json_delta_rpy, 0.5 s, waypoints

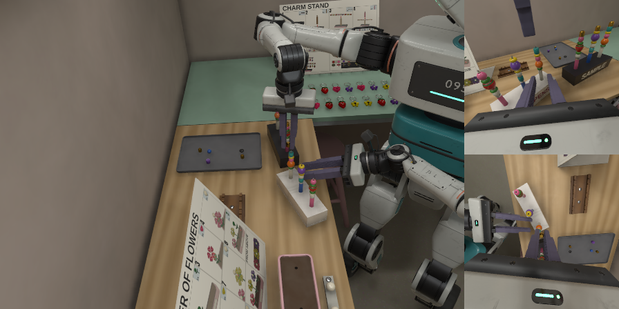R 349 -321 187, 0 0 -100, 45 -89 1, 12. L 318 -279 79, 39 -85 -35, -91 -42 0, 30. Base. Camera 1020 138 864, -53 -54 -66, -66 75 -9

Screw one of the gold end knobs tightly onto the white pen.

{"right": {"position": {"x": -1.3, "y": 5.5, "z": 1.2}, "rotation": {"roll": 0.3, "pitch": 0.3, "yaw": 2.5}, "grip": 0.00}, "left": {"position": {"x": 0.0, "y": -0.1, "z": 0.0}}, "base": {"forward": 0.3, "left": 0.0, "turn_left": 0.0}}
